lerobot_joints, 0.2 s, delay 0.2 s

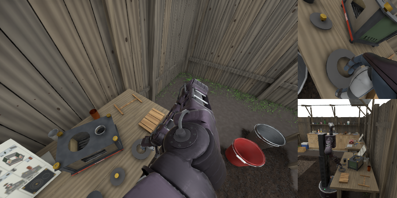R joints 52 74 -124 130 -8 -46 84, 230 -227 773, -18 -7 -98, 91 37 -19, 44, tips 12 11 105, 20 67 105, 5 68 105, -9 34 56, -18 32 50. Torso joints 712. Base. Head -52 46. Camera 99 -67 1434, 43 -55 -72, -79 -62 0
{"j1.pos": 52.2, "j2.pos": 73.7, "j3.pos": -123.6, "j4.pos": 130.2, "j5.pos": -8.3, "j6.pos": -45.6, "j7.pos": 83.8, "grip.pos": 55, "thumb_x.pos": 12.4, "thumb_y.pos": 11.1, "thumb_z.pos": 104.7, "index_x.pos": 20.4, "index_y.pos": 67.4, "index_z.pos": 105.2, "middle_x.pos": 5.0, "middle_y.pos": 67.8, "middle_z.pos": 105.3, "ring_x.pos": -8.6, "ring_y.pos": 34.1, "ring_z.pos": 55.8, "little_x.pos": -18.1, "little_y.pos": 32.4, "little_z.pos": 50.4, "t1.pos": 711.7, "forward.pos": 0.0, "left.pos": 0.0, "turn_left.pos": 0.0, "pan.pos": -52.0, "tilt.pos": 45.9}

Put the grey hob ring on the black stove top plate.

{"j1.pos": 49.2, "j2.pos": 70.2, "j3.pos": -122.5, "j4.pos": 125.7, "j5.pos": -10.2, "j6.pos": -45.2, "j7.pos": 86.9, "grip.pos": 55, "thumb_x.pos": 12.5, "thumb_y.pos": 10.8, "thumb_z.pos": 104.7, "index_x.pos": 20.4, "index_y.pos": 67.6, "index_z.pos": 105.2, "middle_x.pos": 4.9, "middle_y.pos": 67.9, "middle_z.pos": 105.2, "ring_x.pos": -8.6, "ring_y.pos": 33.9, "ring_z.pos": 54.9, "little_x.pos": -17.9, "little_y.pos": 32.3, "little_z.pos": 50.4, "t1.pos": 711.8, "forward.pos": 0.0, "left.pos": 0.1, "turn_left.pos": 0.0, "pan.pos": -51.9, "tilt.pos": 45.9}
